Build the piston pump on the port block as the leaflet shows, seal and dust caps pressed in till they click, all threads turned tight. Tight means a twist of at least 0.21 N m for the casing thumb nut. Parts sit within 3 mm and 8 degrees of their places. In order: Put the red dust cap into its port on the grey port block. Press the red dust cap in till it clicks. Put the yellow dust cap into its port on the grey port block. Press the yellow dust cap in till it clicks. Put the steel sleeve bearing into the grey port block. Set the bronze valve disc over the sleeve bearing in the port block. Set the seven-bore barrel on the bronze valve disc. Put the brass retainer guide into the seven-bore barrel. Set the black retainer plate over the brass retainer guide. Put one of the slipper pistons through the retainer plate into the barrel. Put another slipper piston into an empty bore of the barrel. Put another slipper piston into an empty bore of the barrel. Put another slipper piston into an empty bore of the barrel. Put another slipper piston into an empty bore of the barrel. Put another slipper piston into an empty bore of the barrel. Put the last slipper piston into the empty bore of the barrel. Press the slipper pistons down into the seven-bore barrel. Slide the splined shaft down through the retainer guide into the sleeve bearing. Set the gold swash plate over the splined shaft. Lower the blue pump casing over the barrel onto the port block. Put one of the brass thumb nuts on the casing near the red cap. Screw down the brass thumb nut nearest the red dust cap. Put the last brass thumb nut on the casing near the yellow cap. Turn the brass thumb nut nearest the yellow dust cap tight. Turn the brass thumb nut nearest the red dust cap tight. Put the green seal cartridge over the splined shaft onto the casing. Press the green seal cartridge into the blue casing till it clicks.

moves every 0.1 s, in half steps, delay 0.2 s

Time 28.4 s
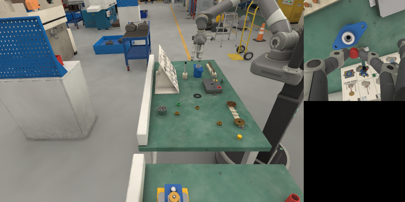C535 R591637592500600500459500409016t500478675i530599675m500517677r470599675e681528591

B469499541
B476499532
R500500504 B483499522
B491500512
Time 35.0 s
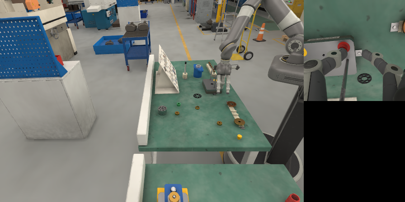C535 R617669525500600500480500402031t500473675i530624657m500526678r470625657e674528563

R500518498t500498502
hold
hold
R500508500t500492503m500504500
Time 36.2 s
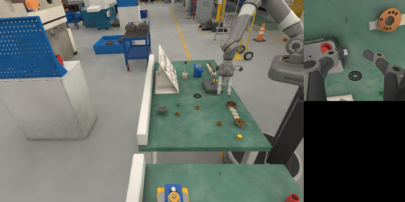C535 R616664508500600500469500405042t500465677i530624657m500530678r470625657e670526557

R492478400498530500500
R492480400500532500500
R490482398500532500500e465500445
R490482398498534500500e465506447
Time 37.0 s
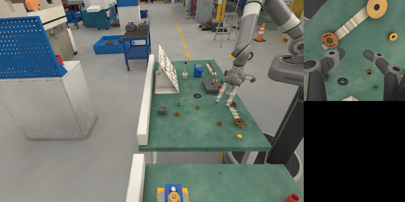C535 R613655464500600500428500430040t500467676i530624657m500530678r470625657e654525532

R490496398500530502500
R490502398498526500500
R492506398498524500500
R492516400498522502500
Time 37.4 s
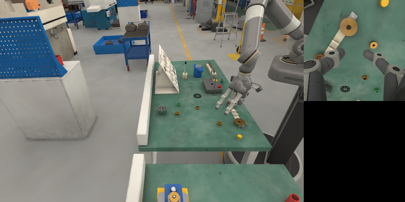C535 R611654441500600500413500450040t500467676i530624657m500530678r470625657e647528516

R492526404498516502500
R492544416500508500500
R493558432e469556443
R497560458498500502500e475548464
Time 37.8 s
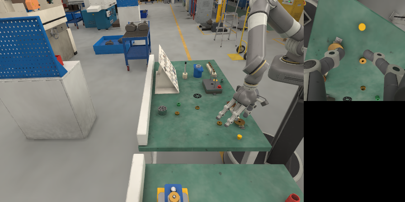C535 R609658420501600500407501463040t500467676i530624657m500530678r470625657e640535499

R500550482
R500528496
hold
hold
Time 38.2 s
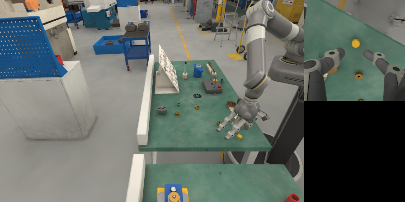C535 R609670412501600500407501464040t500467676i530624657m500530678r470625657e635546489

hold
hold
R498522494
R498544490
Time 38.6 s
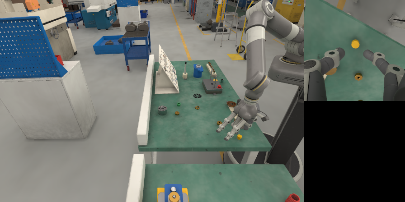C535 R608671412500600500407500463040t500467676i530624657m500530678r470625657e635546489

R498550492
R498540496
R500522500
hold
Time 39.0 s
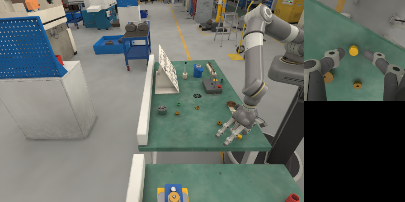C535 R608679410500600500407500464040t500467676i530624657m500530678r470625657e633551486

hold
hold
Rt500506500m500495500
hold
Rt500506500m500495500
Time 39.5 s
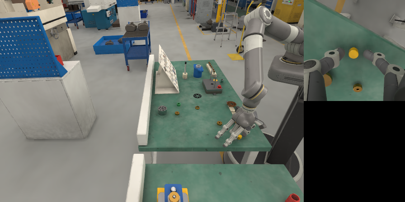C535 R608681410500600500407500463040t500467676i530624657m500530678r470625657e632553486

Rt500506500m500495500
Rt500506500m500495500
Rt500506500m500495500
Rt500506500m500495500
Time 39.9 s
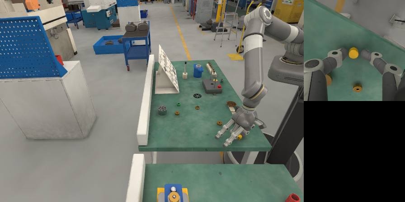C535 R608681410500600500407500463026t500474676i530624657m500524678r470625657e632553486

Rt500506500m500495500
Rt500503499m500497499
Rt500507497i500496503m500489496r500496504
Rt500511495i500493506m500481492r500493506
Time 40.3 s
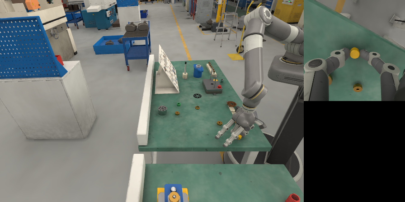C535 R608681410500600500407500463018t500479677i530624657m500521679r470625657e632552486

Rt500513494i500493506m500479491r500493506
R502490506t500513495i500492506m500479491r500492506
R502474516500504500500i500492506r500492506
R503460538500510500500i500492506r500492506
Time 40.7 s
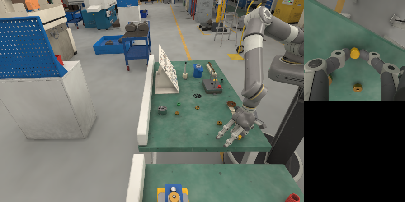C535 R608681410500600500407500463016t500481675i530618663m500520678r470618663e632553486

R505452568500516500500i500492505r500492505e517450558
R508450588500522500500i500492505r500492505e523444574
R510450596500526500500
R510454598502532498500i500493504r500493504
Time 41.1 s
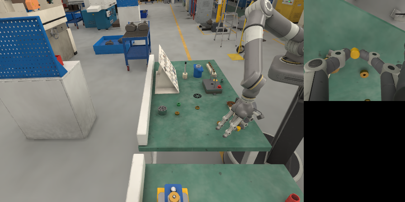C535 R609672421499600499404499472016t500481675i530608670m500520678r470608670e635545493

R508456596502534498500
R508456598500538498500
R508458600500540498500i500497501r500497501
R510460600502542498500e555454559
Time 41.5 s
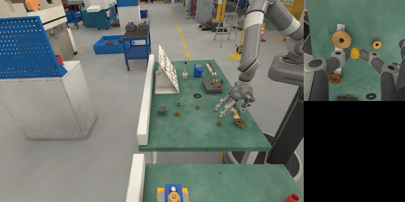C535 R610662442499600500400499496016t500481675i530600674m500520678r470601674e644531509

R508462600502544498500i500497501r500497501
R508464602500546498500i500496501r500496501
R510464602500546498500
R510466602502548498500
